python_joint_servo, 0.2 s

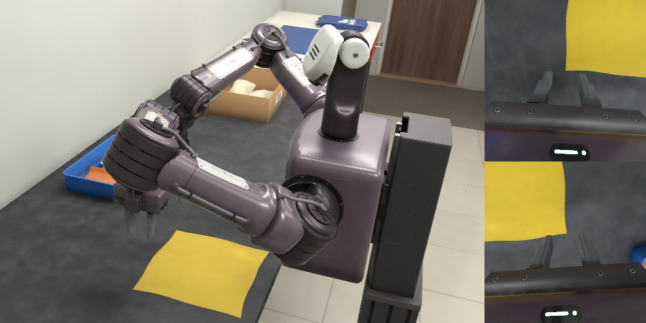R joints 125 28 -115 110 -70 24 80, 454 -90 141, 5 2 -100, 100 0 5, 38. L joints 124 27 -114 109 -71 23 81, 454 85 142, 6 -3 -100, -100 0 -6, 39. Torso joints 634. Base. Camera -37 994 845, 25 -86 -45, -95 -30 6
right.servo_j([2.187, 0.480, -2.008, 1.912, -1.229, 0.413, 1.394])
right.gripper.move(0.038)
left.servo_j([2.170, 0.473, -1.986, 1.905, -1.241, 0.405, 1.408])
left.gripper.move(0.039)
torso.move(0.634)
base.move(0.000, 0.000, 0.000)

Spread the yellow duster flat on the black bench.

right.servo_j([2.198, 0.541, -1.979, 2.061, -1.242, 0.404, 1.481])
left.servo_j([2.182, 0.514, -1.959, 2.046, -1.241, 0.398, 1.509])
torso.move(0.635)
